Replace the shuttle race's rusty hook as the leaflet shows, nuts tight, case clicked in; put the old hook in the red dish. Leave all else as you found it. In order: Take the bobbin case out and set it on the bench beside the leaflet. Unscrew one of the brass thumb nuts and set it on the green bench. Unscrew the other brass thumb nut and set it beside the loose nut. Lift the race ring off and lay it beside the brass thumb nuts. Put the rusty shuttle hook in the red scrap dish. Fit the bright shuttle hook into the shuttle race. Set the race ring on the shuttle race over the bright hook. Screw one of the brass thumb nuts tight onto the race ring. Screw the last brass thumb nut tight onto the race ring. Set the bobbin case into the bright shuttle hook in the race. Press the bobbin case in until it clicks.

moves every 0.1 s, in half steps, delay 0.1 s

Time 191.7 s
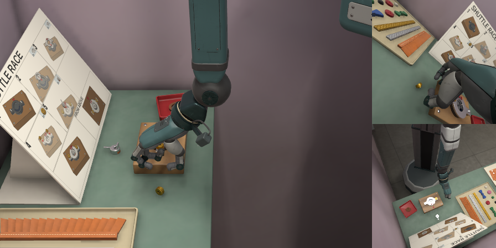C537 R476702476500600500401500511017t517524606i517569608m507544574e512561476

hold
hold
Rt501498505i499504506
Rt501489514i498515515
Rt502475517i498528516
Rt501468512i500531509
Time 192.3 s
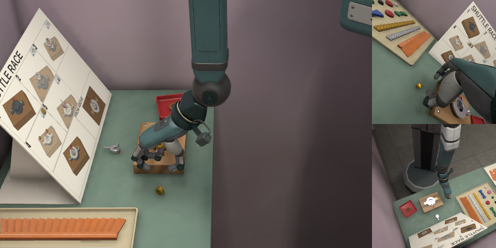C537 R476701476500600500401500511036t518514619i515585622m507544574e512561476

Rt498475505
hold
Rt497495499
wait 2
Rt517510503i501507497m499500506
Rt548539497i504520490m498510532
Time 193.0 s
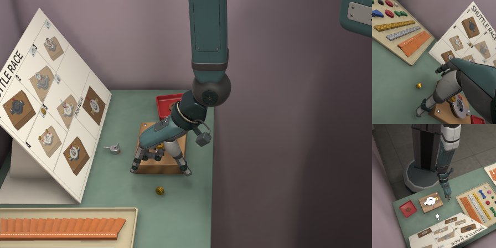C537 R476701476500600500401500511072t515488623i516606624m507544574e512561476

Rt560569480i508529482m497553551
Rt539588459i510532476m498597530
Rt498583453m500599496
Rt479554467i504512488
Rt484522487i501503497m501514491
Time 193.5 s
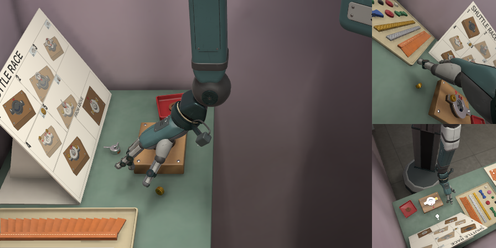C537 R476701476500600500401500511038t573588583i526640601m504641613e512561476

Rt492503500i497491509m500494505
Rt497487509i491461525m499457520
Rt488473512i491428527m500414501
Rt477461508i495420515m502408465
Rt468457496i498447502m502439451
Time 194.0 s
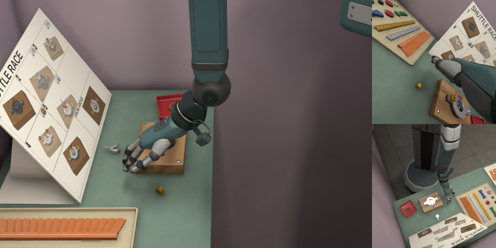C537 R476701476500600500401500511000t552583588i517591628m504583623e512561476

Rt475468494i501469495m502479465
Rt485483495i500491498
Rt493492498i501494498m500499495
Rt497498498i500498499m500500496
R501502498501500503500t498498499i500498499
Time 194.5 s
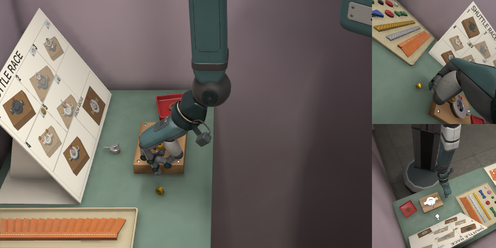C537 R476701476500600500401500511000t522545582i517549625m506543576e512561476

R500502496501498505500t499500498i500501500
R499504490501498510500
R497504486502496515500i500502501
R498506480503496523500i500502501
R499508478501496526500
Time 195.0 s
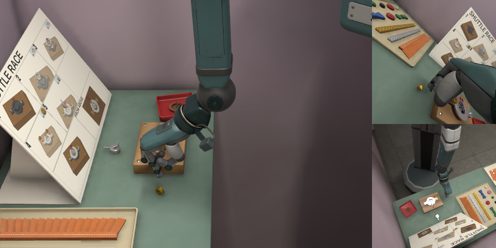C537 R475702474491600501401491509000t521544580i518546624m506543574e512565474

R500508477502496527500
R500508477502494524500
R498510480501496522500
R497512486500496516500
R500522493501498510500
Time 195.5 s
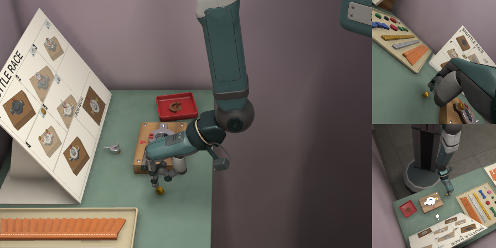C537 R474704469470595501405470505000t521544580i518548625m506543574e514575470

R499530497
R501528498
R500518500
R503508502
R504502505500502500500
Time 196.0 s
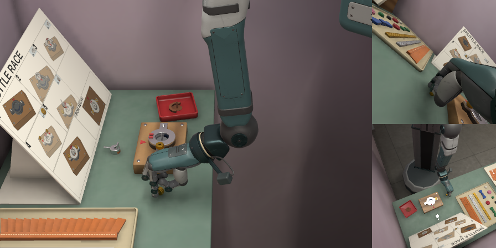C537 R474710468467595501406467504000t521544580i518548625m506543574e516581470

R505500508
R505498508500502500500
R505498508
R505496508500502500500
R505494508
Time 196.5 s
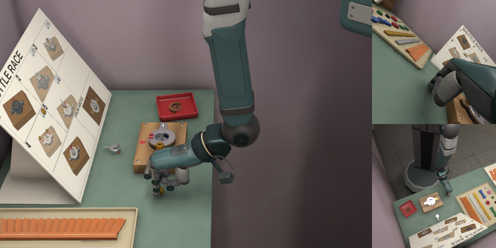C537 R475710470468595502406467506000t521544580i518548625m506543574e516581471

R505494508500502500500
R504496509
R504496509500502500500
R505496508500502500500
R505498508500502500500
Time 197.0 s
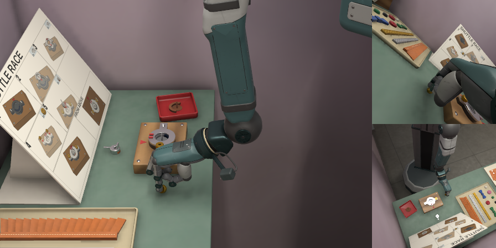C537 R476709472468595502406467507000t521544580i518548625m506543574e515580472

R505500508500502500500
R505500508500502500500
R506500509500502500500
R506500509500502500500
R505500508500502500500
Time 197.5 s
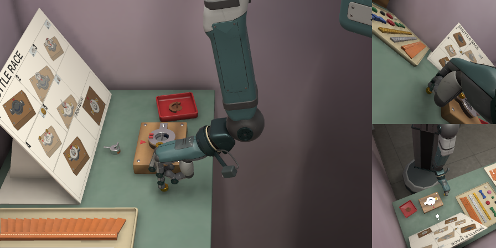C537 R478709474468595503406468509000t521544580i518548625m506543574e516580474

R503500507
R501500505
hold
R498496499
R497490493
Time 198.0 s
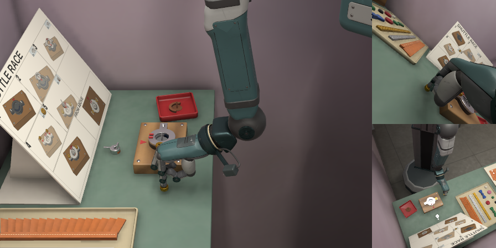C537 R478709475468595503406468510000t521544580i518548625m506543574e516580475

R497482493
R498478496500498500500
R499474502499500497500
R498474508500502493500
R498476515499504486500
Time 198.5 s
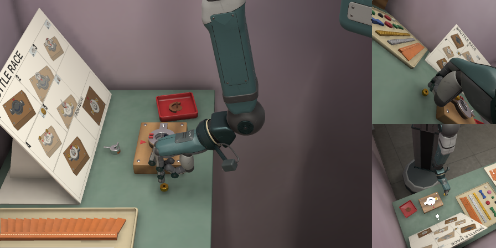C537 R477703474469595503405469509000t521544580i518548625m506543574e514573475

R500480519498504480500
R498484520498504480500
R498486520499504483500
R498490515498504487500
R501494510498502492500
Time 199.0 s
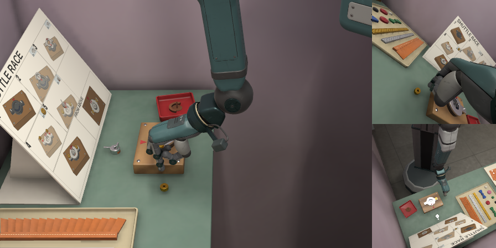C537 R477699479484599502402483513000t521544580i518548625m506543574e513563478

R501498505
hold
R499498502500500500500
hold
R500500500
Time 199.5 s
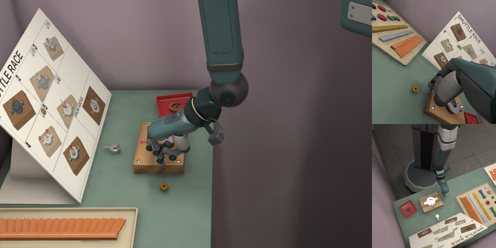C537 R477699480486599502402486514000t521544580i518548625m506543574e513562478

Rt499500507i498509502
Rt498493527i497522504
Rt496470543i498542503
Rt495447535i499551498
hold
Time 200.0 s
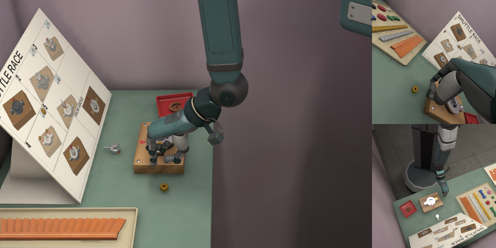C537 R477699480486599502402486514029t517520622i515585629m506543574e513562478

Rt498469502
Rt499488498i500507498
Rt500495499
hold
Rt500508501i500495501
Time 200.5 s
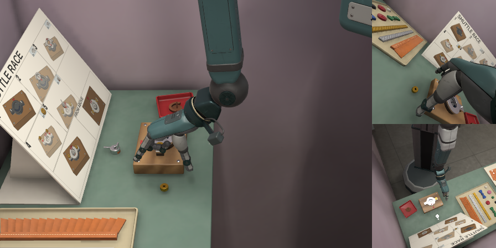C537 R477699480486599502402486514071t515489623i515605624m506543574e513562478

Rt500513501i500488501
R499502497t500514501i500487501
R499502497499500497500t500511500i500491500
R501504498t500511500i500491500
Rt500512500i500489500
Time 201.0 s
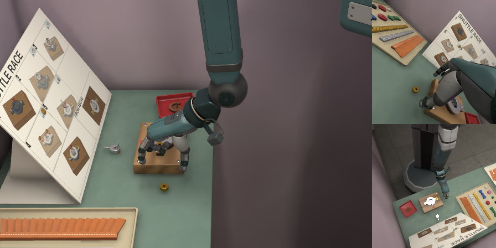C537 R477699479487599502402487514045t515506625i515589626m506543574e513562478

R501504498t500512500i500490500
R499502497499500497500t500510500i500490500
R499504497t500509500i500488500
Rt500508500i500488500
R501504498501498498500t500508500i500493500
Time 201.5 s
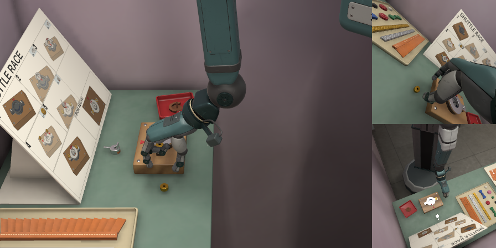C537 R477700479489599501402489514021t515521625i515571626m506543574e513563478

R499502497t500503500i500495500
R499502497i500498499
R499502497499500497500t500503499i500493499m500500499
R501504498t500502500i500499500m500501500
R500504500
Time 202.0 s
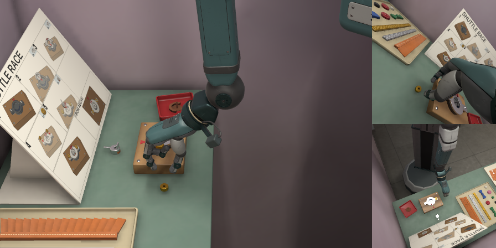C537 R477701478490600501401490513013t515527624i516564625m506543574e513563477

R501504498m500500501
R499502497499500497500
R499502497
R500502500
R501504498
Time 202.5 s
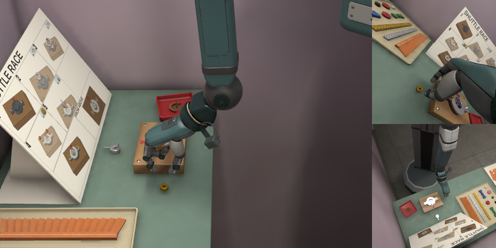C537 R477702478492600501401492513013t515527625i516566626m506543575e513563477

R499504497499500497500
hold
R498502499
R501504498501498498500
hold
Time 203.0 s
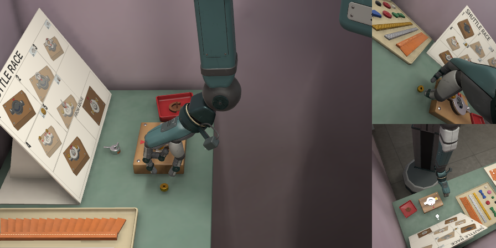C537 R477703477493600501401493512013t515527625i516566626m506543575e513564476

R499502497
R499502497499500497500
R499504497
hold
R501504498
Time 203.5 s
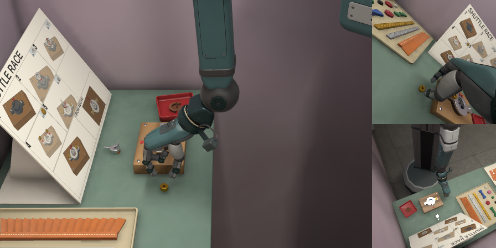C537 R477703476495600501401495512013t515527625i516566626m506543575e513564476

R501502498499500497500
R499502497
R498502499
R499504497501498498500
hold
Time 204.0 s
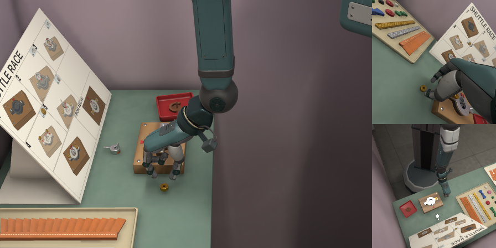C537 R477704476497600500401497511013t515527625i516566626m506543575e513565476

R499502497
R501504498499500497500
R501504498
hold
R499504497
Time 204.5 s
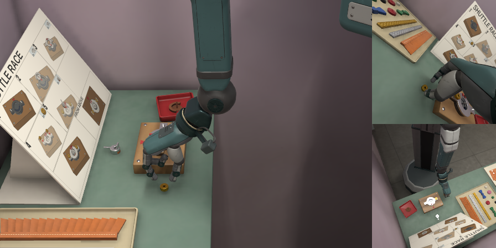C537 R477705475498600500401498511013t515527625i516566626m506543575e513565475

R499504497499500497500
R501506498
R500506500
R500506500
R498506499
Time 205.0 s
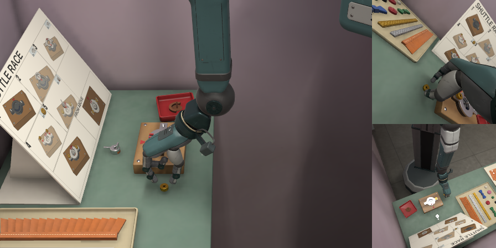C537 R477707475499600500401499511013t515527625i516566626m506543575e513566475

R501508498
R501510498
R500508500
R500508500501500498500
R500510500
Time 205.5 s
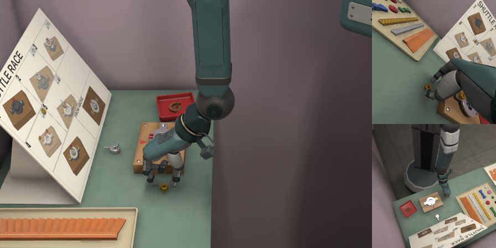C537 R477709475500600500401500511013t515527625i516566626m506543575e513568475

R500510500500500500500
R500510500
R500508500
R500508500
hold
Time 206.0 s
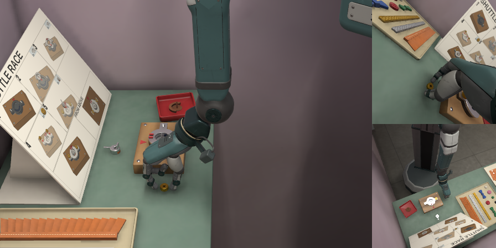C537 R477711475500600500401500511014t515526625i516566626m506543575e513571475

Ri499500500
Rt500507500i500494500
hold
Ri501493500
Rt500503499i500495499
Rt500507498i501492498m500500498
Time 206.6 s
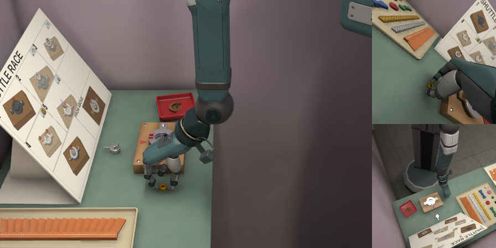C537 R477711475499600500401499511007t515531625i516563626m506543575e513571475

Rt500510497i501489496m500500497
Rt501511497i502488496m500500497
R503496502t501512496i502488496m500500497
R503488502t501512497m500500497
R500482500m500500497
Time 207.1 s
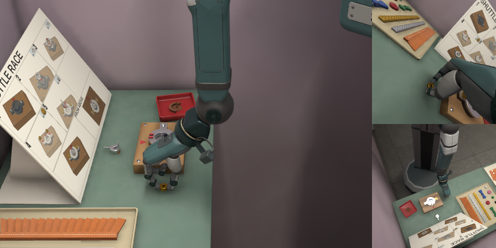C537 R477711475500600500401500511005t515532624i516561626m506544571e513570475

R498480499m500500497
R500486500
Rm500500497
hold
Rm500500497
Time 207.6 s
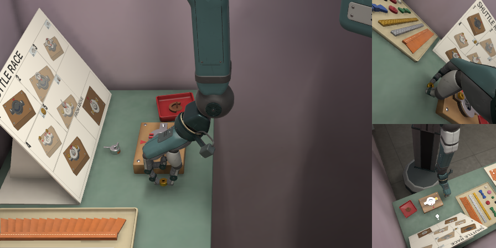C537 R477707475500600500401500511005t515532625i516561626m506544567e513567475

R500498500
R500492500m500500497
R500482500
R502464501
R502448501
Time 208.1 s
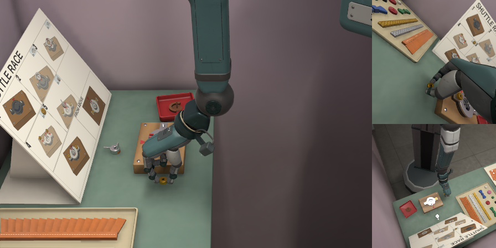C537 R477705475500600500401500511005t515532625i516561626m506544563e512563475

R501442503
R499446506
R498462522500506500500
R498480541500510500500
R498492564500514500500
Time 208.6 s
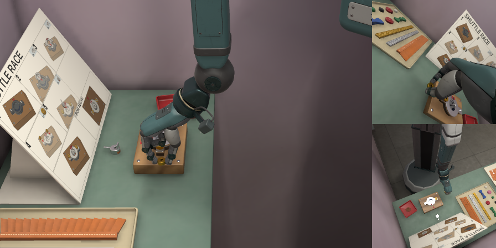C537 R477692478499600500401499513005t515532625i516561626m506544563e512552478

R496498584501518498500
R495500597500522500500
R497500606500524500500
R497500606500522500500
R498500599501520498500
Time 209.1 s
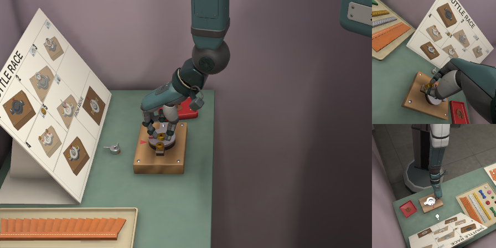C537 R476692501500600500405500531005t515532625i516561626m506544563e516552494

R499502583500516500500
R500506566500512500500
R500518542500508500500
R500524523
R502520508
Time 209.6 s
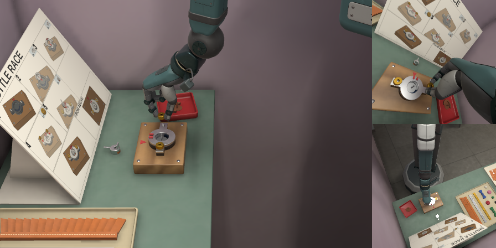C537 R475695517500600500409500542005t515532625i516561626m506544563e519556502

R501512503
R500508500
R502506501
hold
R500500500
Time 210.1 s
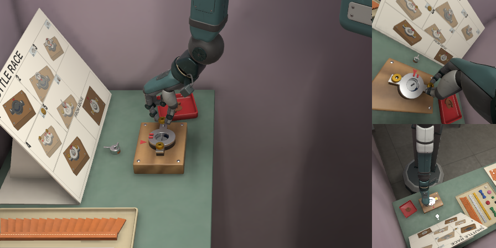C537 R475697518500600500409500542005t515532625i516561626m506544563e519558502

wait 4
R500502500
hold
R501504498
R500506500t502512497m500501500
R500506500
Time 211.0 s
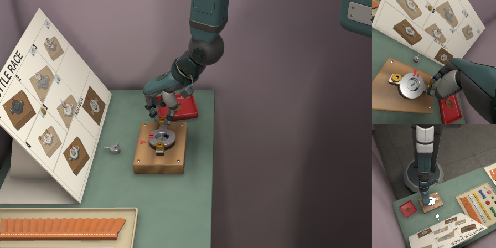C537 R475698518500600500409500542005t515532625i516561626m506544563e519559502

R500506500
R500504500
R500504500
hold
R500502500500500500500
hold
Rt502509497i501492498
Rt500503499i500497499
Rt500499500i500501500
Rt500497500i500503500
